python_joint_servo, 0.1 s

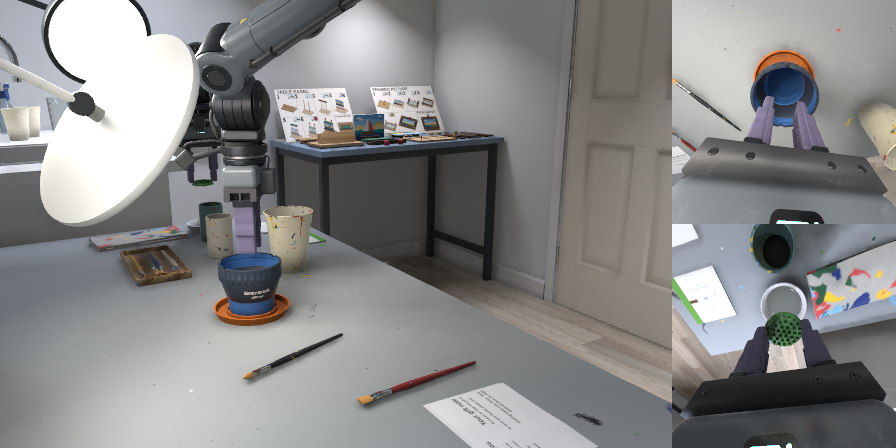R joints -41 31 28 96 -63 -43 157, 145 -504 136, 0 0 -100, 96 -29 0, 44. L joints 46 10 -94 72 -62 -36 -80, 350 14 115, 0 0 -100, -70 -72 0, 28. Torso joints 735. Base. Camera 818 756 355, -64 -73 -24, -75 66 -2
right.servo_j([-0.721, 0.541, 0.480, 1.684, -1.095, -0.752, 2.733])
right.gripper.move(0.044)
left.servo_j([0.811, 0.174, -1.647, 1.252, -1.087, -0.633, -1.392])
left.gripper.move(0.028)
torso.move(0.735)
base.move(0.000, 0.000, 0.000)

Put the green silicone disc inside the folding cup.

right.gripper.move(0.038)
